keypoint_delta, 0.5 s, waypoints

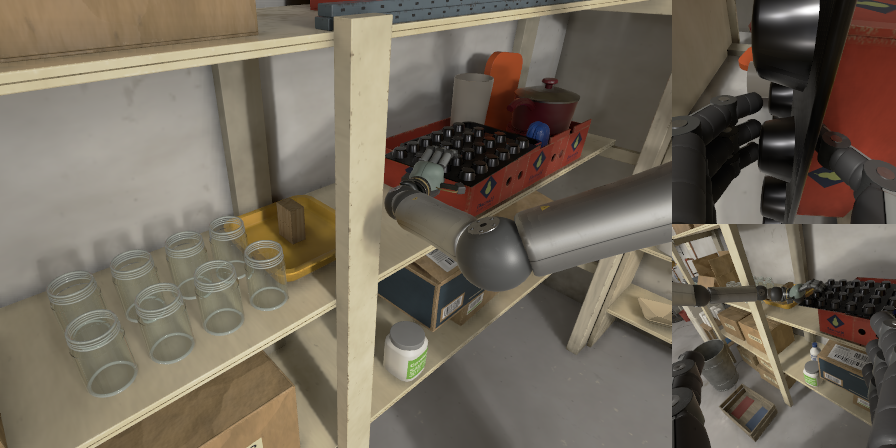R 847 216 819, -98 17 7, 9 13 99, 126, tips 0 -75 145, 23 74 147, 0 74 147, -23 74 147. L 267 435 1002, 55 -2 83, 1 100 1, 34, tips 0 27 145, 23 -25 147, 0 -25 147, -23 -25 146. Camera 1568, 0 52 86, 100 1 0

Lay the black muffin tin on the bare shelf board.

R500500500500500500500500500 L500500500500485500500515500t500491500i500505500m500505500r500503500
